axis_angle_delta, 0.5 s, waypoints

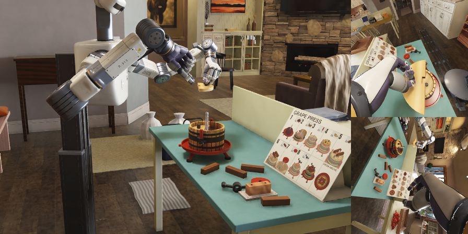R 429 -420 527, 67 1 -74, 2 100 2, 16, tips 15 25 124, 16 69 125, 7 44 74, -10 40 66, -22 39 59. L 511 320 399, -29 -17 -94, -50 86 0, 12, tips 15 -33 124, 24 -60 125, 5 -59 125, -10 -43 56, -22 -42 51. Base. Camera 432 -1639 714, -4 97 -25, 100 4 0

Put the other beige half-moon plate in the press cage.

right position: 0.0 0.0 0.0; rotation: 0.80 -0.47 0.37 0.1; thumb: 0.0 0.0 0.0; index: 0.0 0.0 0.0; middle: 0.0 0.0 0.0; ring: 0.0 0.0 0.0; little: 0.0 0.0 0.0
left position: 7.2 -7.0 -15.1; rotation: 0.00 -0.01 -1.00 15.9; gripper: 0.0; thumb: 0.1 -1.9 -0.7; index: -0.2 0.9 -0.3; middle: 0.0 1.0 -0.5; ring: 0.0 0.0 0.0; little: 0.0 0.0 0.0
base: 0.0 0.0 0.0
